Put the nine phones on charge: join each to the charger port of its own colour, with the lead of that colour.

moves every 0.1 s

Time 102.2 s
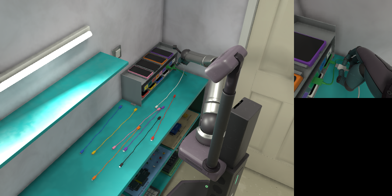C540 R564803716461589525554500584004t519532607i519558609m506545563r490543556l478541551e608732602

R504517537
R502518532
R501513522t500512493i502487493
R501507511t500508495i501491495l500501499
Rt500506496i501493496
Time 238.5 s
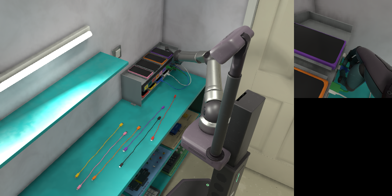C540 R553808721467591526553495585004t516533607i518560607m507545563r490543556l478542551e598727614

R495499499504499497500
R493499500
R490499501502501499500
R490499501498501501500
R490499501495500504500
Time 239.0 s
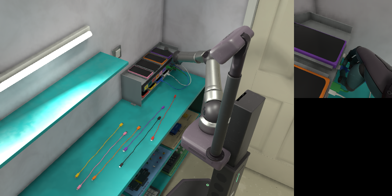C540 R553808721469591528553491584004t516533607i518560607m507545563r490543556l478542551e596726614

R490499501495500504500
R490500501498499502500
R490500500505499497500
R493501498511500493500
R495500497511500493500
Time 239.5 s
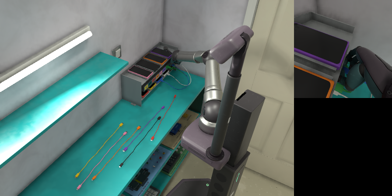C540 R551808722469591529553491584004t519533607i518559607m507545563r490543556l478542551e595726614

Rt503527479m500500499
R497501499500500500500t502521485i504481487
R499500500495500503500t502521486
R499500500t498498504i499500505m499499512r500497510l500497509
Rt498501503i499499503
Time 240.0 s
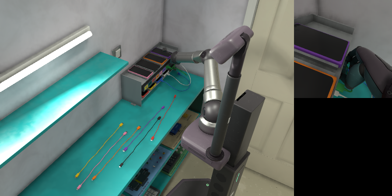C540 R551808722470590531553489584000t519541604i520551605m506544565r490542558l479540553e594725614

Rt499504499i500498500m500500508
Rt502517489i503486490m500501500r500501500l501501500
Rt505525480i506478482m500500497r500500497l501501497
R500499499t505526478i506476479r500500498l501500498
Rt504519485i504483486
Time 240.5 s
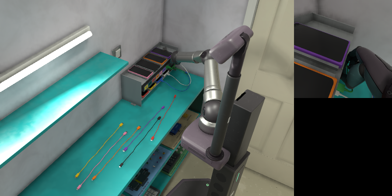C540 R551809722470591530553490584000t517542606i519552607m506543571r490540563l479539557e594726614

Rt502503496i501499496m500500502r500500502l500500502
Rt500487500i498513500l500500502
Rt500485501i498515501m500500502r500500502
Rm500500502l500500501
Rt500490502i499506501r500500501
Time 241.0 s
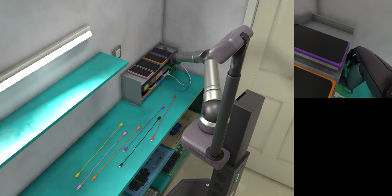C540 R551808723470591530553490584007t518533605i518566607m506543574r490540565l479539559e594726614

Rt499490502i499501500
R498499496t499490502
R498496496t499490502i500499500
R498493495t499489502
R497493495t499489503
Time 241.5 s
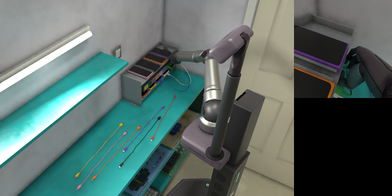C540 R551807722470591530553490584014t517526606i517567607m506543574r490540566l479539559e595725614

hold
hold
Rt501499500
Rt501507497i501493497m500500499r500500499
Rt502517494i503486493m500500497r500500497l500500497
R506497496t501512496i501491496l501500497
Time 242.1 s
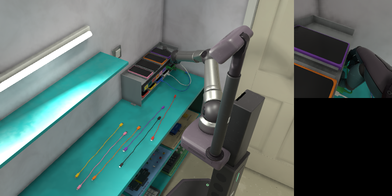C540 R550807722470591530553490584004t517531604i519557603m506543572r490540564l479539558e594725613

R517492489499500501500t500499501i498507504m500500502r500500501l500500501
R529487480498500501500t500493503i498512505m500500502l500500502
R540484471497500502500t500494503m500500502
R545482464497500502500l500500501
R549482460496500503500
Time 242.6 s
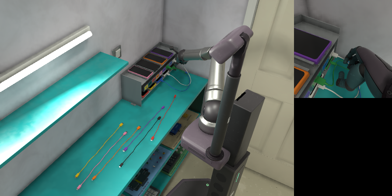C540 R563802713468591527553493584014t517527606i517567607m506543574r490540566l478539559e603715608

R551481457496500503500
R552481455495500503500
R545484460496500502500
R529489473
hold
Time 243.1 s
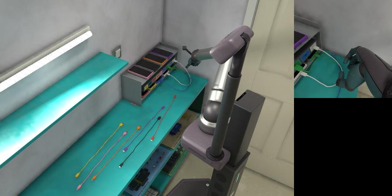C540 R580796698465591523553499585014t517527606i517567607m506543574r490540566l478539560e616701595

hold
hold
R501499499
R501500499t500503500i500497500
R501506498499507500500t500503499i500498499
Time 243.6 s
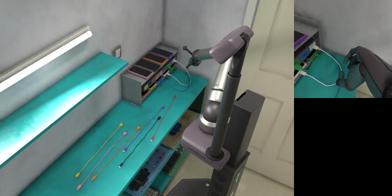C540 R580796698465591523553500585012t517528606i517566607m506543574r490540566l478539560e617701594

R502513497499514500500t500502500i500498501
R502518497499521500500t500501499i500498499
R502520497500524499500t500500501i500499500
R502521497500525499500t500501499i500498499l500500499
R502521497500525499500t500500501i500500501l501500500
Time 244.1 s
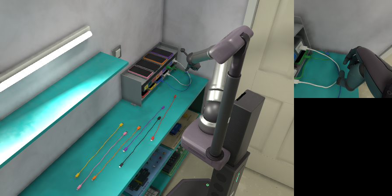C540 R581803697473591530575500566009t517530606i518564607m506543574r490540566l478539559e609703599

R502522497500525499500
R503522497499526499500
R502522497499526499500
R503522497499526500500
R502522497499525500500
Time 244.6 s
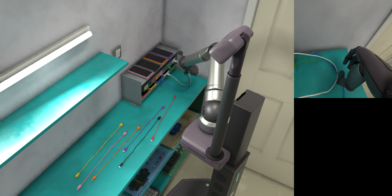C540 R583813697486592537593500536009t517530607i518565608m506543574r490540566l479539559e601710605

R502522498500525500500
R502522497499525499500
R502523497499525499500
R503522497499525500500
R502522497499525500500
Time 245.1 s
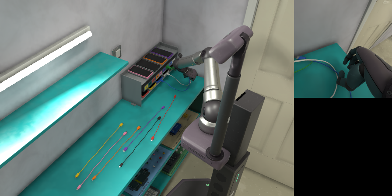C540 R584822696499592538600500502009t517529607i518565608m506543574r490540566l479539559e593721612

R502522498499525500500
R502521498499524500500
R501516498500518500500
hold
R501503498500504500500
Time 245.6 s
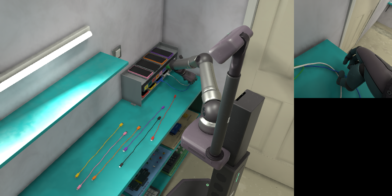C540 R585829696509593537597500476009t517529607i518565608m506543574r490540566l479539559e588733616

hold
hold
R500499499
R498497497500497500500
R494493494501489500500
R491488490501482500500
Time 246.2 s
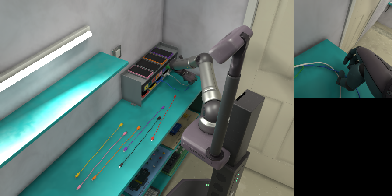C540 R585829696508593537598500478009t517529607i518565608m506543574r490540566l479539559e588732616

R489486487501478500500
R488486485501476500500
R487488485501476500500
R486490486501476500500t500497500i500503500
R485492486501476500500
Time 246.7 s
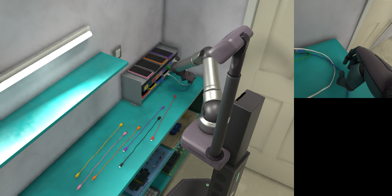C540 R579824691496592539599500510010t517529607i518565608m506543574r490540566l479539559e592719611

R485494487501476500500
R484496487501476500500e509483491
R483499488501476501500
R482501488501476501500
R482502488501476501500
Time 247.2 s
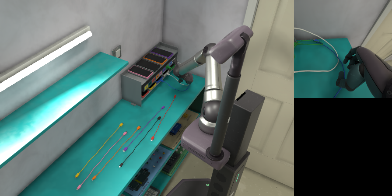C540 R572823686483592536591500542014t517527607i518567608m506543574r490540566l479539559e595712607

R482503488501476501500
R481503488501476501500
R481504488501475501500
R481504488501475500500
R482504489501476500500
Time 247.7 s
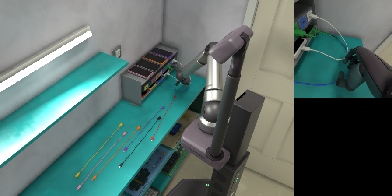C540 R564824682471591529571500570014t517527607i518567608m506543574r490540566l479539559e597709605

R481504489501476501500
R481504489501476501500
R483503489500479501500
R490502492500486501500
hold
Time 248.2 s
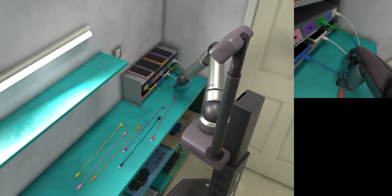C540 R557826678463591520547500588014t517527607i518567608m506543574r490540566l479539559e601709605

hold
hold
hold
R493507501500497500500
R487516503500494500500
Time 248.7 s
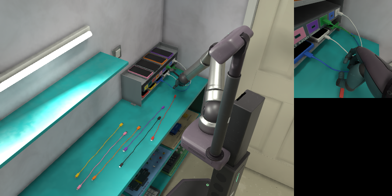C540 R556827678462591519544500590014t517527607i518567608m506543574r490540566l479539559e602710605

R483524504500492500500e501526515
R484526504500493500500e501529515
R487526503
R490524502
R493517501
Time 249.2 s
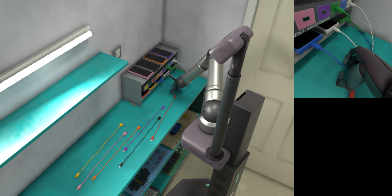C540 R550838679461591515538500593014t517527607i518567608m506543574r490540566l479539559e602720610

R496509500501500500500
hold
Rt500505500i500495500
hold
Ri500495500
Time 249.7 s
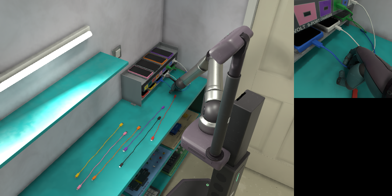C540 R549839680461591516538500593008t517531607i518563608m506543574r490540566l479539559e601722612

Ri501495500
Rt500501500i501495500
Rt500502500i501495500
Rt500503500i500495500
Rt500504500i500495500
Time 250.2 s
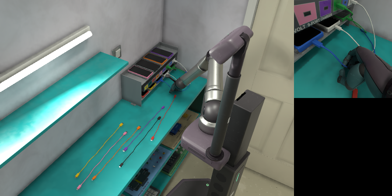C540 R549839680461591516538500593000t517534607i519556608m506543574r490540566l479539559e601722612

Rt500504499i500495499
Ri501495499
Rt500503500i501495499
Rt500503500i501496499
R501497499t500504500i500497499
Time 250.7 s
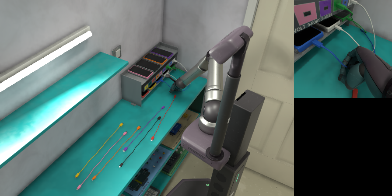C540 R549839680461591516538500593000t517538607i520550608m506543574r490540566l479539559e601722612

R503488499t500505500i500497499
R505477498t500505499
R506468498t500506499
R506466498t501506499
R504475498t501507499
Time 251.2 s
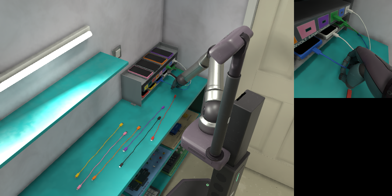C540 R551830679461590516538500593000t517541609i519551609m506543574r490540566l479539559e601715608

Rt501503498i501498498
Rt501505496i501495496m500500499r500500499l500500499
R501498499t501506495i501493495m500500497r500500497l500500497
Rm500500497
Rm500500497r500500497l501500497
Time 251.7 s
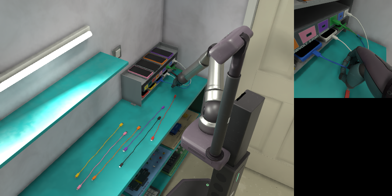C540 R551828679461591516538500593000t517541607i519551608m507543571r490540563l479539557e601712606

Rm500500497r500500497l501500498
Rm500500497r500500497l500500498
Rm500500497r500500497l500500498
Rm500500497r500501498l500501498
Rm500500497
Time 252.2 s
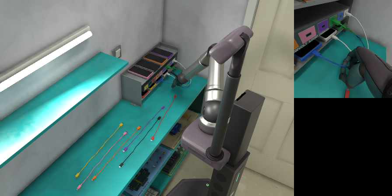C540 R551828679461591516538500593000t517541607i519551608m507543566r491540559l479540553e601712606

Rm500501498r499501499l500501499
Rr499501499l500501499
Rm500501499
Rr500501499
Rr500501499
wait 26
R506489499
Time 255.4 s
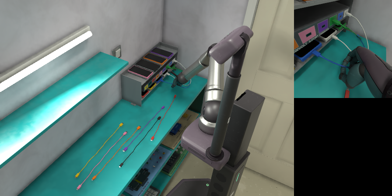C540 R551828679461591516538500593000t517541607i519551608m507545564r490542557l479541552e601712606

R512479500
R518470500e506476484
R519467500e506473481
R519466501
R518465501
